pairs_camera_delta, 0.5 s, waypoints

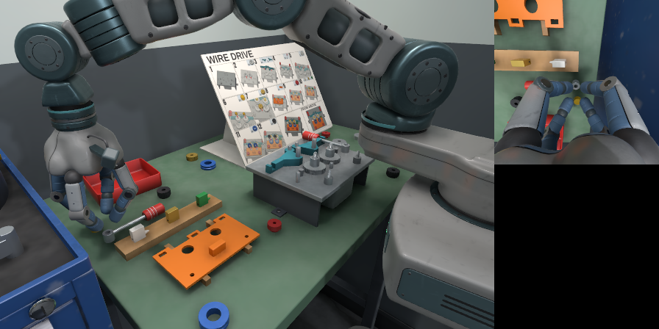R -248 83 519, 1 89 45, -100 3 -3, 25, tips 0 -22 157, 22 0 157, 0 22 157, -22 0 157. Base. Camera 364, -1 -89 -45

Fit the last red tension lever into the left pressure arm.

position x=+2 y=+31 z=+16 rotation rx=+0.0 ry=+0.2 rz=+0.1 grip=-2 thumb thumb_x=+0 thumb_y=+2 thumb_z=+0 index index_x=-2 index_y=+0 index_z=+0 middle middle_x=+0 middle_y=-2 middle_z=+0 ring ring_x=+2 ring_y=+0 ring_z=+0 | base forward=+1 left=+0 turn_left=+0.0
